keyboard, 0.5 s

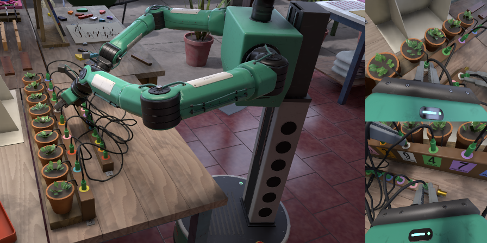R -343 738 1291, -45 71 -53, -76 0 64, 12. L -394 698 1150, -68 70 25, 34 0 94, 12. Camera 803, 4 54 84, 100 -8 0

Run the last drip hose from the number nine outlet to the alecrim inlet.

R> f7 w1 i1 l1 x12 L> f7 l1 x12
